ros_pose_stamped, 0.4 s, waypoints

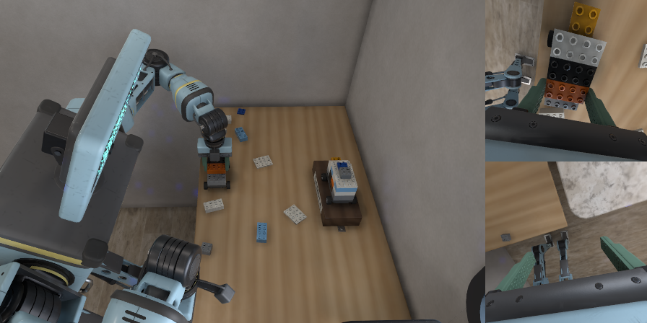R 376 -212 294, 0 0 -100, 0 -100 0, 110. L 359 365 76, 0 -1 -100, 100 9 0, 62. Base. Camera 502 -498 1066, -4 67 -74, 100 6 0
right_pose: {position: {x: 0.3756, y: -0.2124, z: 0.2943}, orientation: {x: -1.000, y: 0.000, z: -0.001, w: 0.001}}
right_gripper: {position: 0.1100}
left_pose: {position: {x: 0.3592, y: 0.3655, z: 0.0758}, orientation: {x: 0.673, y: 0.739, z: -0.003, w: 0.002}}
left_gripper: {position: 0.0625}
base: {forward: 0.0000, left: 0.0000, turn_left: 0.000}

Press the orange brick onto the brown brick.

right_pose: {position: {x: 0.3771, y: -0.2106, z: 0.2952}, orientation: {x: -1.000, y: 0.000, z: 0.000, w: 0.000}}
left_pose: {position: {x: 0.3590, y: 0.3668, z: 0.0740}, orientation: {x: 0.669, y: 0.743, z: -0.003, w: 0.002}}
left_gripper: {position: 0.0791}
base: {forward: -0.0003, left: 0.0004, turn_left: 0.000}
